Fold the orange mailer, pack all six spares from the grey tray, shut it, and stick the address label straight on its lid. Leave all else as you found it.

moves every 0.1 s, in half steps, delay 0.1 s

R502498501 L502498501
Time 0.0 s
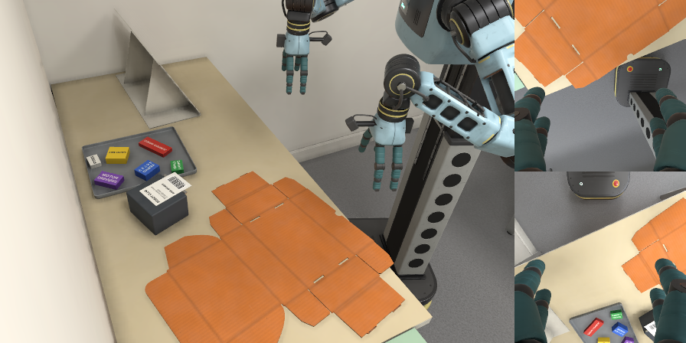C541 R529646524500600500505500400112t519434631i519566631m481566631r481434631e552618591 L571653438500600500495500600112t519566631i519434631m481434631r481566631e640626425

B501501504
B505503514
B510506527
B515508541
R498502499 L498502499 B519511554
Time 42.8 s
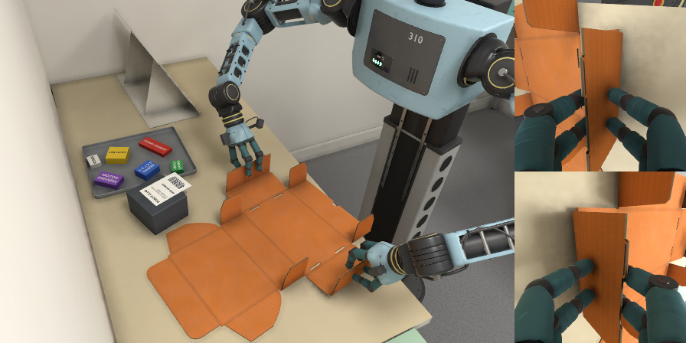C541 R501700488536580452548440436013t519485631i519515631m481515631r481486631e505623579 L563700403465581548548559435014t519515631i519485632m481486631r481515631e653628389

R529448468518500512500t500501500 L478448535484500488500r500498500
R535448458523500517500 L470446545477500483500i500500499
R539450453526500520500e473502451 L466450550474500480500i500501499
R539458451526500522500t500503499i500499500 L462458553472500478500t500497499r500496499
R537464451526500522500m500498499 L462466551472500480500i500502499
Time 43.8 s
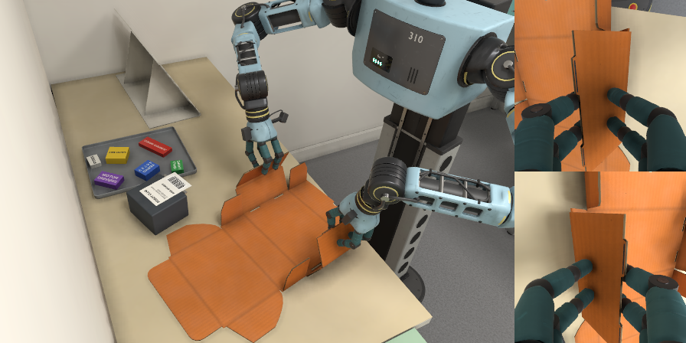C541 R511686474518595475557470424014t518485632i519515631m481515631r481485631e498624564 L553686417482595524557530424014t519514631i519484631m481485631r481515632e637632387

R465494548498500499500m500498500 L537494453502500501500i500503499m500501500r500495498
R455492563495500495500 L548492440505500505500
R453488566492500494500m500500501r500499500 L550488437508500506500t500501500i500500501
R460476560m500501500 L545476443i500499501r500499499
R465464548t500499501 L537464453r500501500
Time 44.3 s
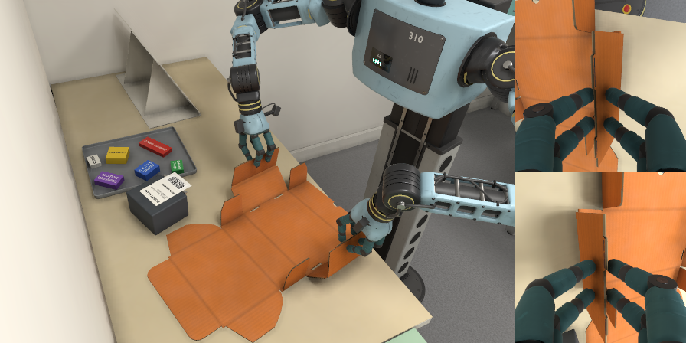C541 R504684483520594473557467425010t518488630i519514631m481514631r481486631e501619574 L560684408480595526557533424011t519513631i519487631m481486631r481511630e648625386

R478468533t500498501 L523468469502500501500t500501500i500499500m500499500r500503501
Rt500498501
L505490495
hold
Rt500499500
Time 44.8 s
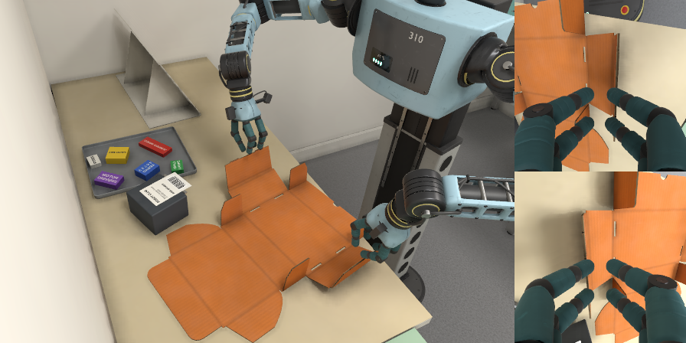C541 R500680488520594472556466425012t518486631i519514631m481514631r481485631e502615578 L563680403480594528556534425013t519515631i519486631m481485631r481514631e651621385

hold
R500496500t500505500i500495500m500496500r500504500 L506496507t500496500i500505500m500505500r500496500
R491488488t500505500 L516476531501500502500
R479478474t500505500i500495500m500496500r500504500 L524458560503500503500t500495500i500505500m500505500r500495500
R466468457499502498500t500505500i500495500m500495500r500505500 L506460596513500509500t500495500i500505500m500505500r500495500
R458466441497504495500t500505500i500495500 L478476621522500515500t500495500i500505500m500505500r500495500
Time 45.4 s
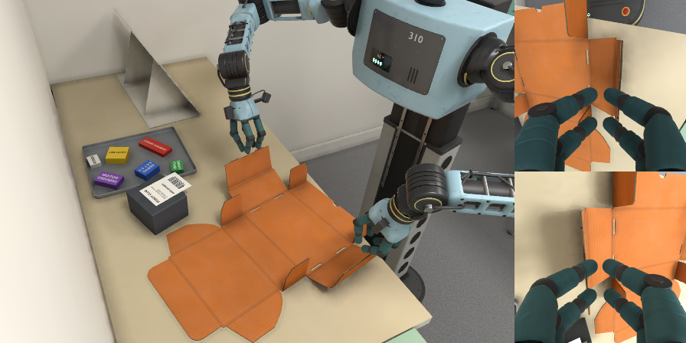C541 R499678487521594473556466425003t518490631i519510631m481511631r481488631e502616576 L565677406479594528556535425005t519511631i519490631m481489631r481510631e653619386

R456472425492510486500t500504500i500496500m500495500r500505500 L446498642530500521500t500495500i500505500m500505500r500495500
R460486411488516476500m500496500r500505500 L427514655533500524500t500497499i500505498m500505498r500496498
R469500403481522468500t500504499i500495498m500496499r500504499 L419520672536500528500t500492496i500513494m500513494r500487494
R476510401480526464500t500505498i500493497m500495498r500505498 L422522686536500528500t500496498i500507497m500507497r500494497
R484514413481524466500i500492497e492532438 L439518677533500524500r500495498e436592539
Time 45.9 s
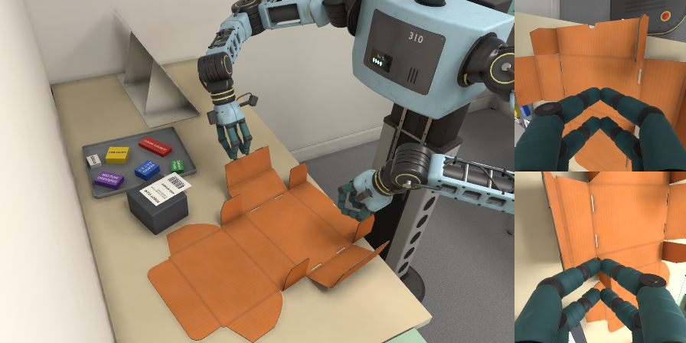C541 R491674470530589465545454423000t518494632i519507632m481507631r481493631e497622562 L554676435467583545550556434000t519506631i519494631m481494631r481506631e644633389

R490514428482522470500 L457514660526500520500r500495498
R493514440485518475500m500495498 L471512642523500517500
R494514446486518477500 L480512631521500515500t500497499i500505498m500505498r500495498
R493514448486516479500i500493497 L492516626518500514500
R493512448486516479500 L506520625516500512500
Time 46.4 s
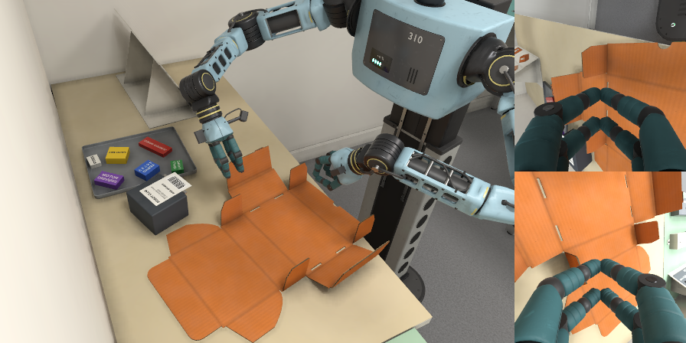C541 R489677457541577452524440424000t518495631i519507632m481506631r481494631e497628552 L546679465458570557542571444000t519506631i519494631m481494631r481506631e635647397

R493512450488516478500t500504498i500494497 L516522624514500513500t500497499
R495514448488516478500t500503498 L522526624513500511500
R496528445488518476500 L525540628511498510500r500496498
R498542445485518475500 L525558628
R502558458489514480500 L509578613505500503500t500498499
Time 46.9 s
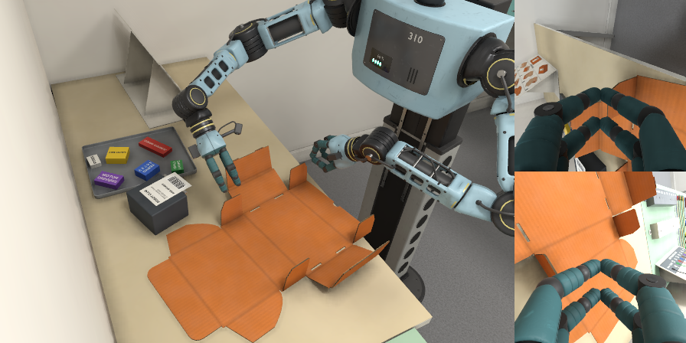C541 R487680446547566441506431428000t518494631i519506631m481506631r481494631e498633544 L548685488453562563537579451000t519506631i519494631m481494631r481506631e635658410

R507564478i500495498 L492592589m500504498
R507562494 L485592555t500498498
R506552500t500503499m500496498 L491582529
R507534502500502500500r500504498 L499558511i500504498
Lr500496498
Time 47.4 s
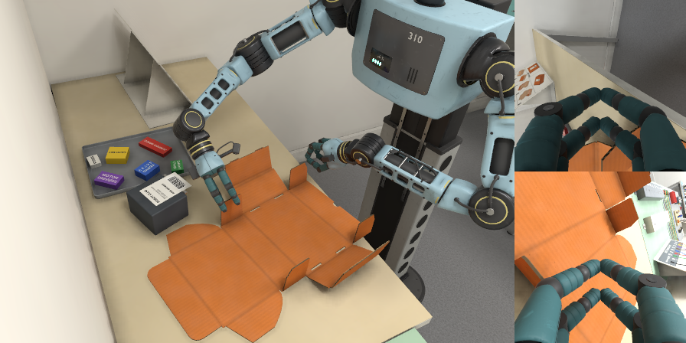C541 R487691442549560436498428431000t518494631i519506631m481506631r481494631e501638539 L547699502453560564536580452000t519507630i519494631m481494631r481506631e633663419

R504506501i500496498 L502514499
Rt500503498
Lm500504498
hold
R502500501t500502499
R510504506i500496498r500503498 L494498493t500498499
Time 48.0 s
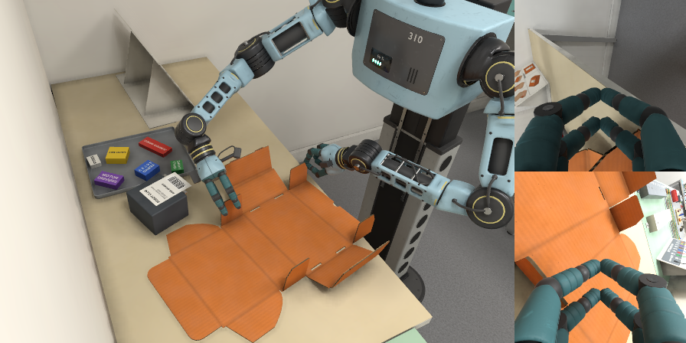C541 R488693442548560436497428431000t518494631i519507631m481506631r481494631e502639539 L547703502453560564536580452000t519507630i519494631m481494631r481506631e633663420

R517506510499498502500 L487498489r500497498
R522502515495494505500 L481490484502500499500
R524494521491488513500 L481480484503500497500i500503498
R531488525485480521500e498496542 L479470483505500495500
R539484531480476526500m500496498e499494552 L474464478504500493500r500497499
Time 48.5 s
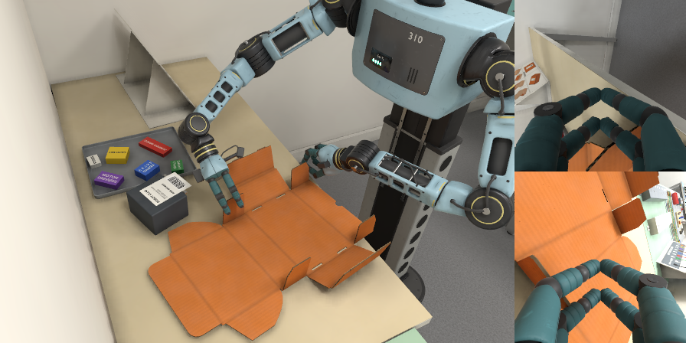C541 R490693444548560436501427432000t518494631i519506631m481507631r481494630e502640542 L545702501453560565537580452000t519507630i519494631m481494631r481506630e631663418

R546484535480474526500t500502499m500496498 L468462473506500492500m500503498
R551484538481476523500m500496498 L463464468506500492500
R556488539484480519500i500497498r500501499 L460468465506500492500
R558490541487484514500m500496498 L459474463507500494500r500498499
R558496541492490508500 L461482463505500495500
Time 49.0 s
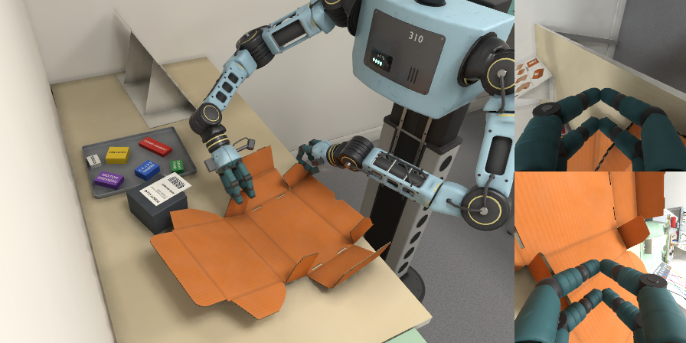C541 R497690450547561436524421443000t518493631i519506631m481508631r481495630e503638552 L540696496456560567541580456000t519507630i519494630m481492631r481505630e626661415

R558500539 L461488463
R558506539501498502500 L461494463501500498500
R555512537504498501500r500499500 L462498464501502498500r500501500
R552518534507500502500m500496498 L464504466503502497500m500505498
R550522533507500502500 L467508467m500505498
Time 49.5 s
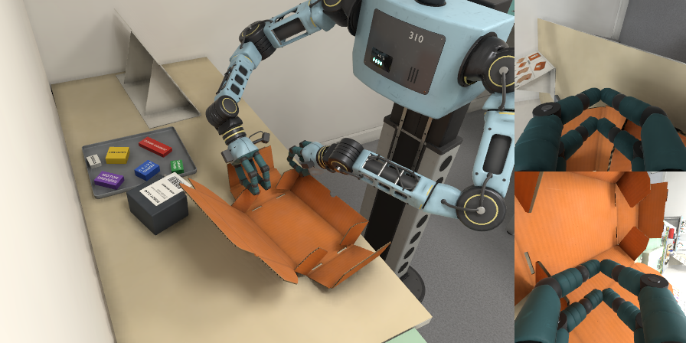C541 R509689458547562437531422446000t518494630i519507630m481508631r481496629e505636564 L532693489458560568544579457000t519507630i519494630m481491631r481503628e619658411

R547528529507500502500 L470512471503500497500
R544532528507500502500 L475514474m500505498r500503501
R537534523507500502500 L483512482
R532532521
R522524513m500496498 L497508495t500495499i500508497m500510496r500499500
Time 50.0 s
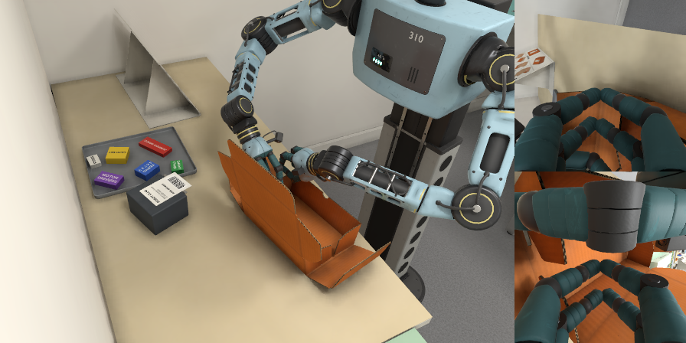C541 R516694463545566439533425443000t518494630i519507630m481509631r481496629e506636568 L527694485458560569545579458000t519507630i519494630m481490631r481502628e617657411

R512516507502500499500 Lt500489495i500517491m500520490r500490494
Rt500504498i500492496m500492496r500503498 Lt500484491i500525485m500527484r500482489
Rt500509495i500481490m500482491r500512493
Rt501514492i500474485m500475486r500520488 Lt500486492
Ri500474485 Lm500527485r500482490
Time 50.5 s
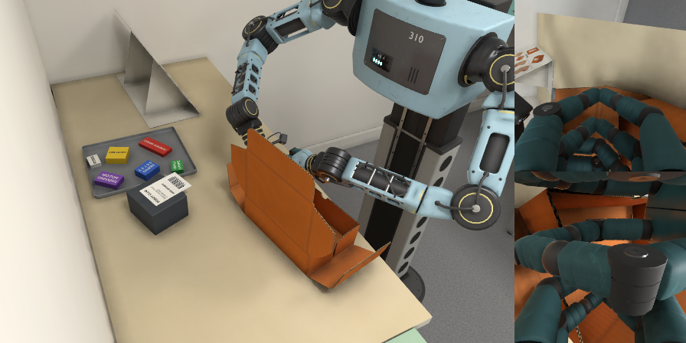C541 R518696464544567440533426441000t518497629i519507630m481507630r481497628e507636569 L526694484459560569546579458000t519504629i519494630m481492631r481501627e616657410

Rt501514493i500474485 L504500499
Rm500475486 L520476491r500481490
Ri500473485 L542450472t500486492i500525485m500527484r500481489
Rr500519489 L570440434497500503500
Rt500514493r500520489 L591446396495500503500t500485492m500528484r500480488
Ri500472484 L604460368493502506500
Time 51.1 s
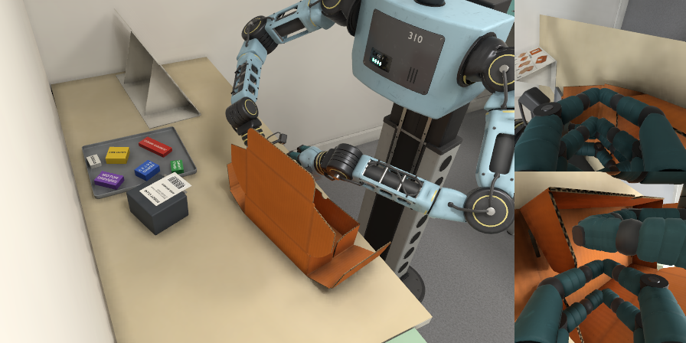C541 R518696465544567440533426441000t519498629i519508631m481507630r481497628e507636569 L532688478458560568545579458000t519504629i519494630m481492631r481502628e621655406

L608468352493502506500
Rm500474485 L609470348493502506500
L609470346493502504500
L609472346491502504500t500488494i500521488m500523486r500483490
L609472346491502504500t500495498i500512495m500513493r500493497
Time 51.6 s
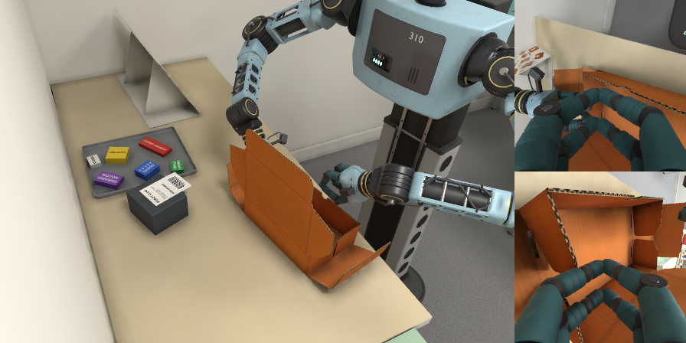C541 R518696464544567440533426441000t518498629i519508632m481507631r481497629e507636569 L553682450456562565542578454000t519504630i519494630m481493632r481502629e646638392

L608474344493502506500t499500500i500504499m500505497r500501500
L604478343493502506500t500500499i500503499
L596486337498502507500t500499499m500505497
L584500331500500508500i500504498
L567524328504500509500r500498499
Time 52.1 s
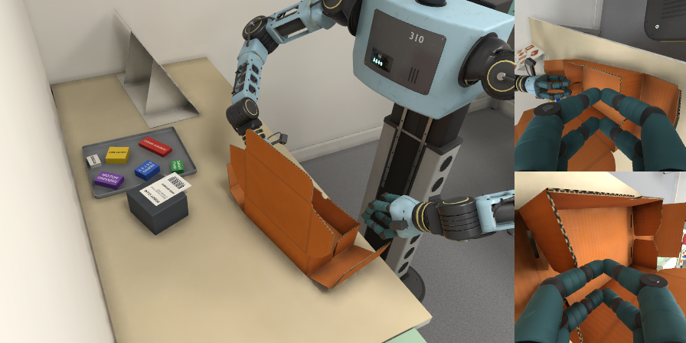C541 R518696464544567440533426441000t518498629i519508632m481507631r481497629e507636569 L573678419455563563539577450000t518507630i519494631m481493631r481506630e665610389

L550548336509500510500
L530584378509500510500i500503498
L514610428t500499499
L504618474
L498604499
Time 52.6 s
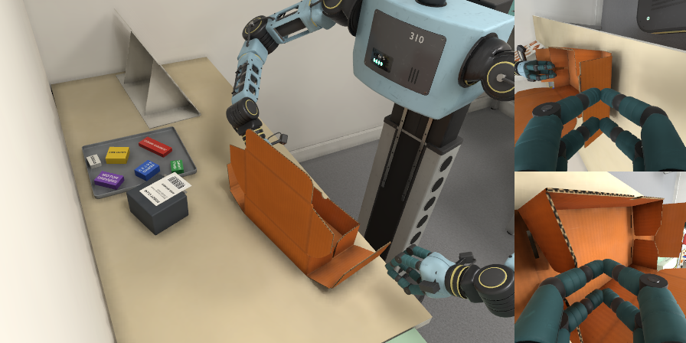C541 R518696464544567441533426441000t518498630i519508632m481507631r481497629e507636569 L580690394451557566534582454000t518507630i519494630m481493631r481506630e664615389

L496572507t500498500e477548506
hold
Lt500501501i500499501m500500501r500501501
Lt500504500i500497500m500498500r500504500
Lt500501499i500501499m500502498r500500499
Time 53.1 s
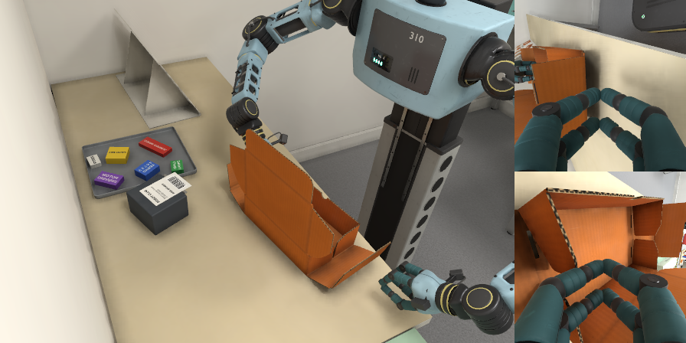C541 R518696464544567441533426441000t518498630i519508632m481507631r481497629e507636569 L579702395451557566534582454000t518508631i519493631m481492631r481507630e660625391

Lt500493496i500511494m500512493r500490494
Lt500486493i500520488m500521488r500480489
Lt500486493i500521487m500521487r500479488
Lt500493497i500512494m500512494r500488494
L499498502t500500501i500502499m500502499r500498499
Lt500502501i500499500m500499500r500501500
Li500499500r500501500
hold
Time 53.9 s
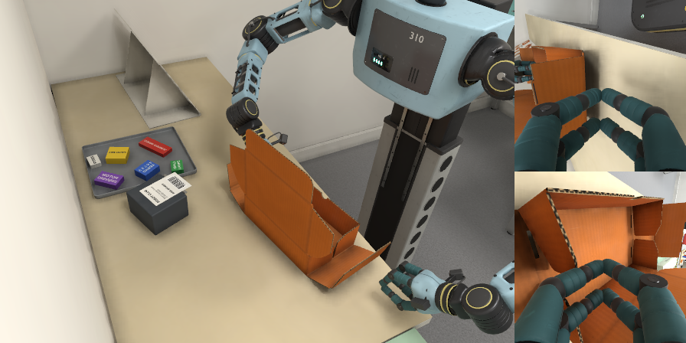C541 R518696464544567441533426441000t518498630i519508632m481507631r481497629e507636569 L579701395451557565534582454000t518508630i519494629m481494629r481507629e660625390

Lt500497499i500504498m500505498r500496498
Lt500491496i500514493m500514493r500486493
Lt500486492i500521487m500521487r500479487
L494502510t500491494i500515490m500515490r500485490
L482508525502502501500t500507500i500497499m500497499r500503499
L471514541507502504500t500524503i500475503m500475503r500524503
L462516553513502509500t500528503i500467504m500468503r500531503
L461512556518502514500i500473503m500474503r500526503
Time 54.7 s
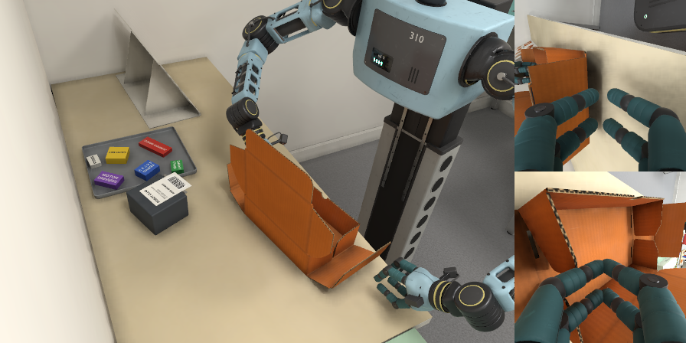C541 R518696464544567441533426441000t518498630i519508632m481507631r481497629e507636569 L576703399450555568533584456032t518526631i519479631m481478631r481523630e658628391

L461504556521500517500m500486500r500513500
L464494553523500517500t500502500i500495500m500495500r500504500
L466484550523500517500i500499500m500499500
L466474550520500513500t500499500m500501500
L465468548513500511500i500501500r500499501
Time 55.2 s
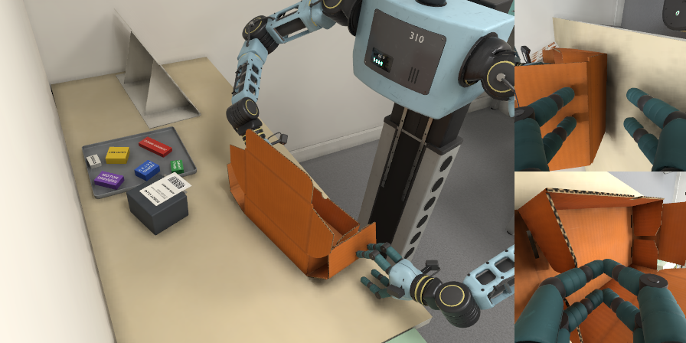C541 R518696464544567441533426441000t518498630i519508632m481507631r481497629e507636569 L569702409446539574523592469054t518535631i519465631m481465631r481535631e655636394

L467468548508500506500t500499500m500502500r500499501
L468470545m500501499r500499500e497498497
L470476543e497496495
L471482541t500499500i500501500m500501500r500499500
L473488540m500501500r500499500
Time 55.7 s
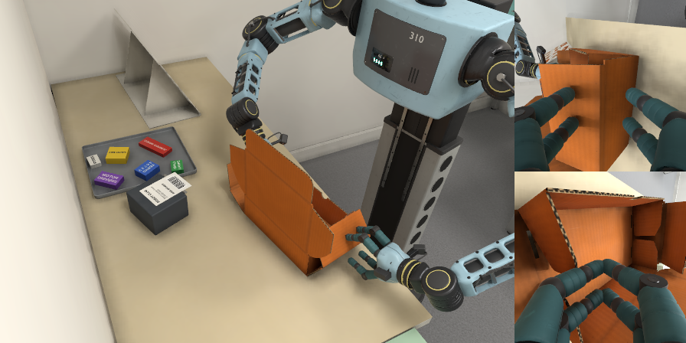C541 R518696464544567441533426441000t518498630i519508632m481507631r481497629e507636569 L563697417444535576521594472052t518534631i519466631m481468630r481534631e655636394

L473494540i500501500
L476496535
L482496527495500497500m500499501
L487494520487500491500
L488492518477500481500
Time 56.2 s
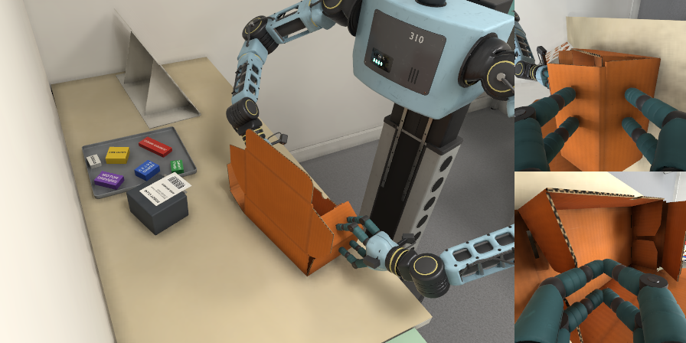C541 R518696464544567441533426441000t518498630i519508632m481507631r481497629e507636569 L558696423445537575522593470051t518533631i519467631m481467631r481533631e653636394

L488492518466500474500
L489496520457500468500
L491500515459500471500m500499500
hold
L497500503485500491500
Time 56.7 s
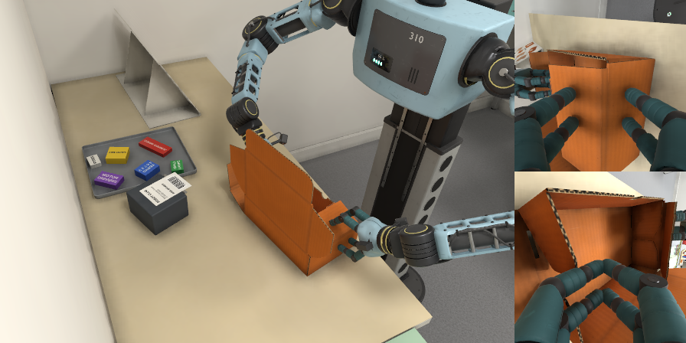C541 R518696464544567441533426441000t518498629i519508632m481507631r481497629e507636569 L557696426454562563537578450051t518533631i519467631m481467631r481533631e652630390

L499500502
hold
hold
hold
L498506507481500484500t500488500r500488500
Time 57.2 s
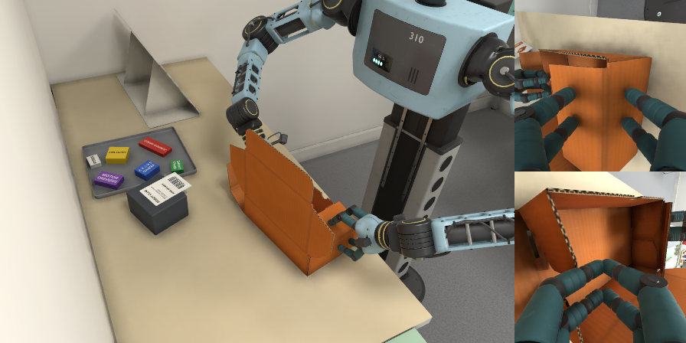C541 R518696464544567441533426441000t518498629i519508632m481507631r481497629e507636569 L557696426455564562538577448051t518533631i519467631m481467631r481533631e652630389

L495514512461500471500
L493518514442500461500t500487500r500491500
L491518515432498460500t500497498i500512498m500512498r500493498
L492520510425496466500i500513498m500513498
L494520508423494473500t500497498i500516497m500516497r500492497
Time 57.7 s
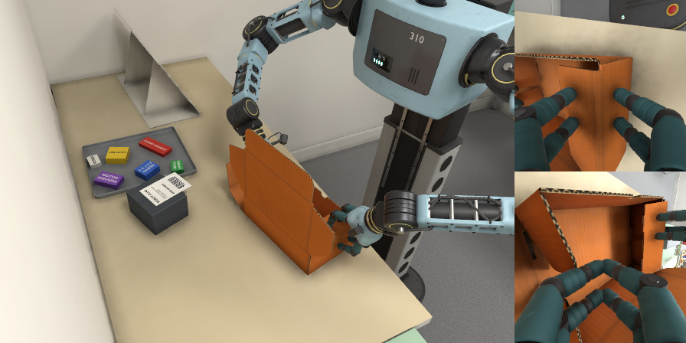C541 R519696464544567441533426441000t518498630i519508632m481507631r481497629e507636569 L557699427470586542550551430036t518522631i519470631m481470631r481523631e646630388

L497520505425492482500i500510499m500509499r500494499
L499518502432490491500
L500516500439490497500t500498500m500502500r500496500
L502514499447492503500t500495500i500507499m500505499r500493499
L504514499457492509500t500494499i500509498m500506498r500492498
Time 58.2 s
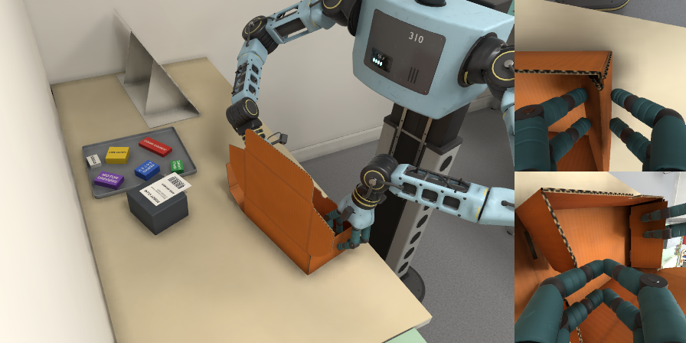C541 R518696465544567440533426441000t518498630i519508632m481507631r481497629e507636569 L556703427478597495558509419022t518517629i519479630m481482629r481517630e633638390

L503514497468494512500t500495499i500510497m500507498r500491497e488516511
L503512497478496512500t500496499i500511497m500507498r500491497
Lt500496499i500511497m500507498r500490496
Lt500495498i500511497m500508497r500489495
Lt500494498i500512497m500508497r500488495
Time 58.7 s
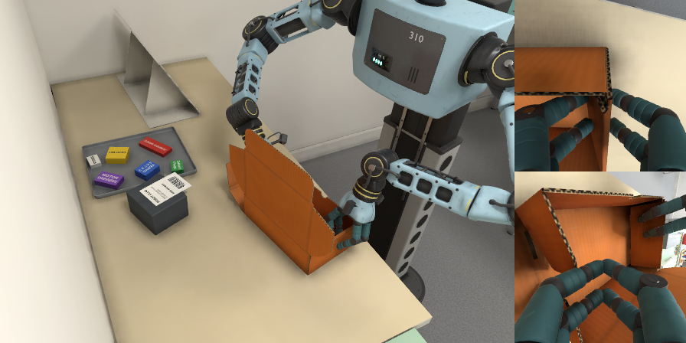C541 R518696465544567440533426441000t518498629i519508632m481507631r481497629e507636569 L557704427472594480559501420016t518514629i519482628m481486628r481514629e632640391

Li500513497m500509497r500487495
Lt500494498i500514496m500510496r500486495
Lt500493497i500515495m500511495r500486494
Lt500492497i500516495m500512495r500485493
Li500517494m500514494r500484492
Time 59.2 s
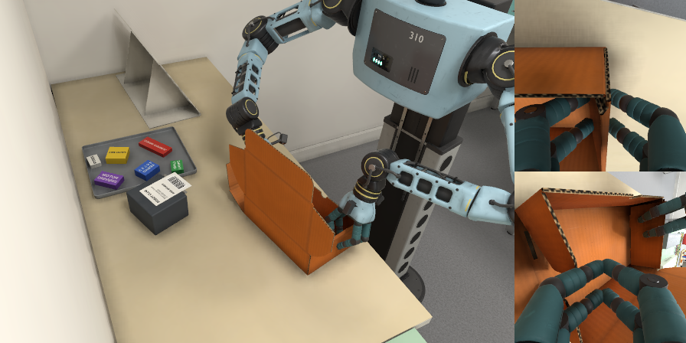C541 R518696465544567440533426441000t518498630i519508632m481507631r481497629e507636569 L557704426472594480560501420013t518513628i519484628m481487628r481513629e632640391

Lt500491496i500518493m500515493r500483491
Li500518493m500515493r500482491
Lt500490496i500519492m500516492r500481490
Li500520491m500517491r500480490
Lt500489495i500521490m500518490r500479489
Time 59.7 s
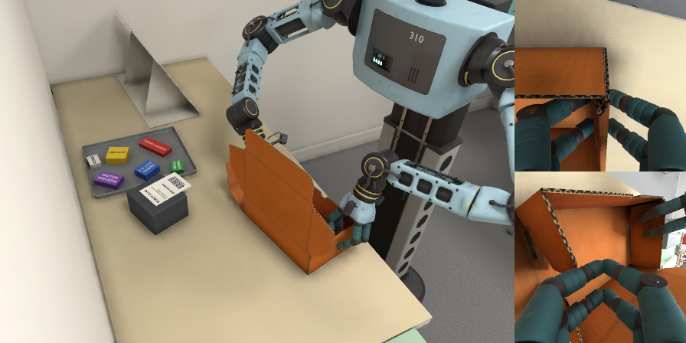C541 R518696465544567440533426441000t518498630i519508632m481507631r481497629e507636569 L557704426472594480559500420011t518512628i519485628m481487628r481512628e632640391

Li500522490m500519490r500478489
Lt500488494i500523489m500520489r500477487
Li500524489m500521489r500476487
Lt500487494i500524488m500522487r500476486
hold
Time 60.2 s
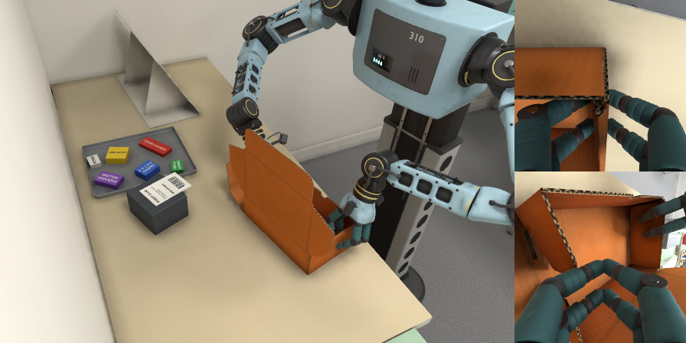C541 R518696465544567440533426441000t518498630i519508632m481507631r481497629e507636569 L557704426472594480560500420009t518511627i519486628m481488628r481511628e632640391

hold
Rt500517490i500468480m500471481r500524484 L502504499t500487494i500525487m500523486r500475485
R503500497t500520487i500463474m500466476r500529479 L501504498
R508472481501498502500t501521487i500463473m500465475r500529478e489492488 L501506498
R518442458503498505500i500463473r500529478e478488471
R541436413512496513500t500519488i500465476m500468478r500527481
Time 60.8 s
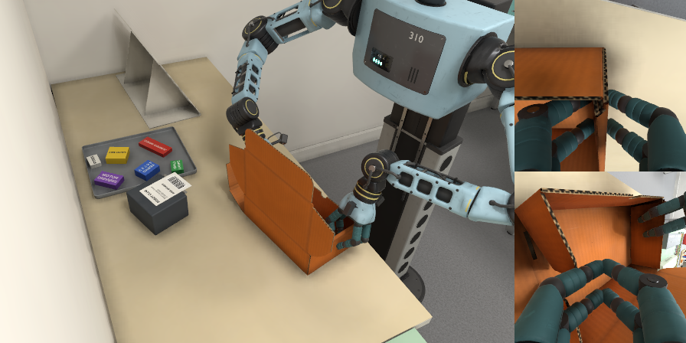C541 R519696464544567441533426441000t518498630i519507632m481507631r481498629e506636569 L557705426472594480560500420009t518511627i519486628m481488628r481511628e632640391

R564452374521496524500t500520487i500464474m500466476r500528479
R583474344527494532500t500521486i500463473m500465474r500529478
R591486332530494538500
R590496338529496538500 Li500525486m500524485r500475485
R584504354523498533500
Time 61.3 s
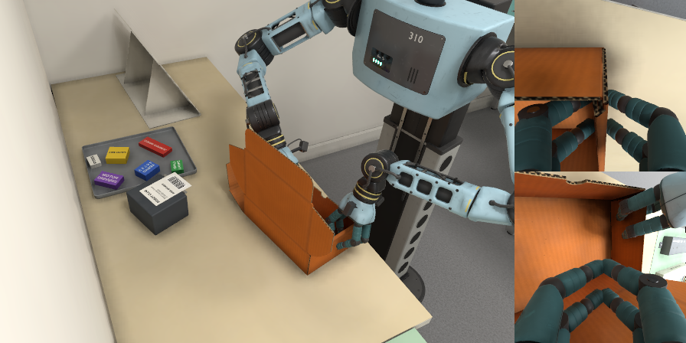C541 R530688442537580452545439434000t518498630i519507632m481507631r481498629e502639544 L557705426472594480560500420008t518510627i519486628m481488628r481511627e632640391

R571518384514498523500t500518488i500466476m500468478r500526481
R556528415t500512492i500474484m500477485r500518488
R536532449t500506496i500484491m500486492r500509494
R519532477t500499500i500494497m500496498r500499499
R505528497t500499500i500496498m500498499r500498500
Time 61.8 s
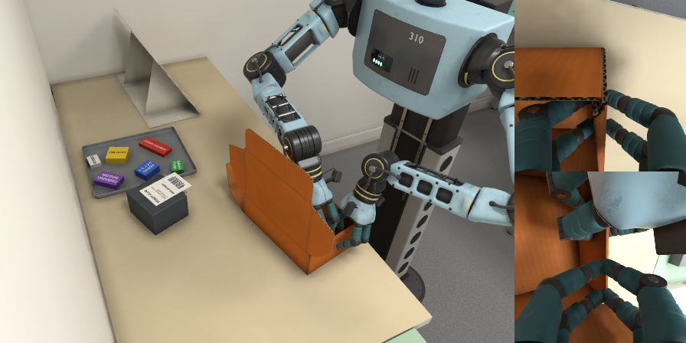C541 R542692420525589462554454430000t518497629i519507631m481507631r481497629e509640515 L557705426472594480559500420008t518510627i519486628m481488628r481510627e632640391

R497526505
R494528510
R494530510 L500504500
R496530509
Lt501490496i500523487m500524485r500478487
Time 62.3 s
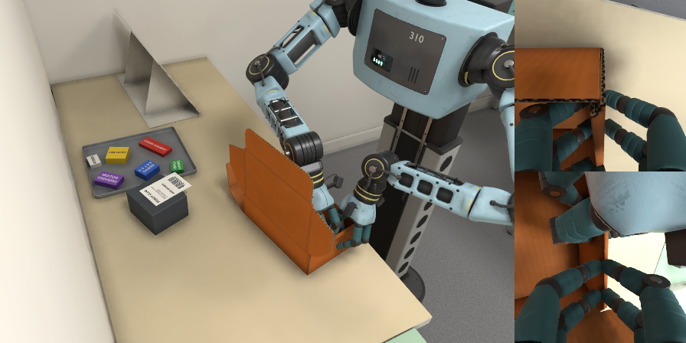C541 R543694419525588460554453430000t518495630i519509630m481508631r481494629e510641515 L557705426472594479560500420003t518508626i519489627m481489627r481509626e632640391

R497528505t500503499i500490497m500492497r500505498
hold
L499502502
Rt501500500i500493499m500495499r500501500
R498528507 Lt500493498i500519490m500520488r500481491
R496530507 Lt500497500i500513494m500515492r500487495
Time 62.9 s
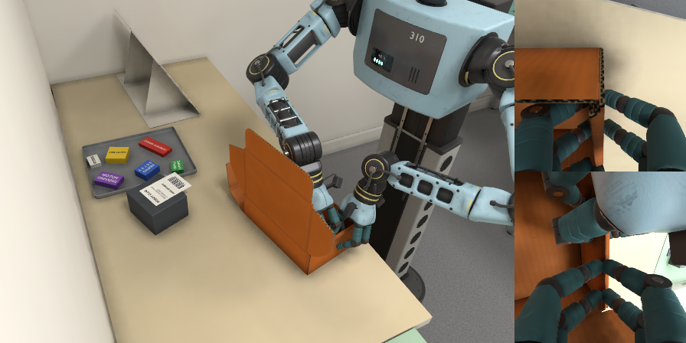C541 R543694419526588459554452431000t519495630i519509630m481509631r481495629e510641515 L557705426472594479560500420004t518508626i519489627m481490627r481509626e632640391

R494532510t500501500 L499504502t500499501i500509496m500511494r500491497
R493536512t500503499i500489497m500491497r500505498 Lt500501501i500506498m500508496r500494498
R491538513 Lt500501501i500503499m500506497r500495499
Lt500502501i500501500m500504498r500497499
Rt500502499i500486496m500489496 Lm500503498
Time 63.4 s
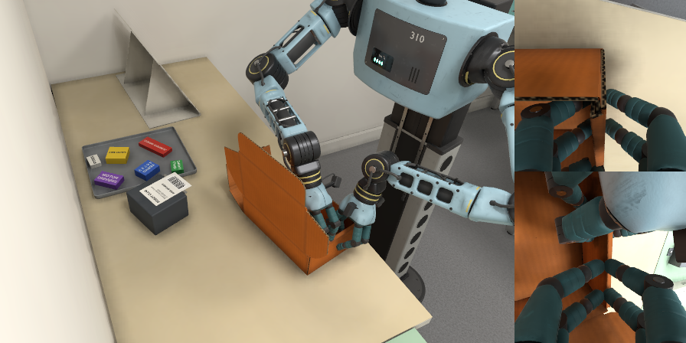C541 R542695420526587459553451431000t519497629i519512631m481511632r481497629e510641516 L557705426472594479560500420007t518511628i519488628m481489627r481510628e632640391

Rm500488496 Li500499500m500502499r500498499
R496536507t500502499 Li500501499m500499500
Rm500487495r500502499 Lt500498500i500504499m500503500r500495499
Rt500502500i500484495r500503499 Lt500496499i500505499r500494499
Rm500486495
Rt500502500i500483495
